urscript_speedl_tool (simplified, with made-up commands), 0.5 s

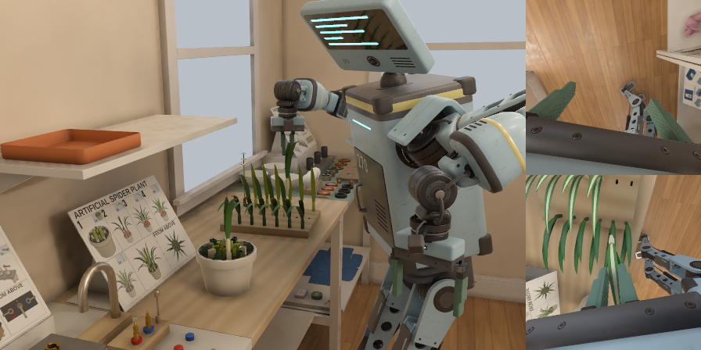R 79 365 1785, -1 100 -3, 100 1 5, 15. L 292 458 886, 1 100 -2, -71 2 71, 110. Base. Camera 686, 0 24 97, 100 2 0

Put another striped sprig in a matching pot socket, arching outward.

right: speedl(in_tool([-0.234, -0.101, -0.041, -0.02, -0.02, -0.69]), a=5)
right: rq_move(235)
left: speedl(in_tool([0.000, 0.000, 0.000, 0.00, 0.00, 0.00]), a=5)
left: rq_move(0)
set_base([0.000, 0.000, 0.000])
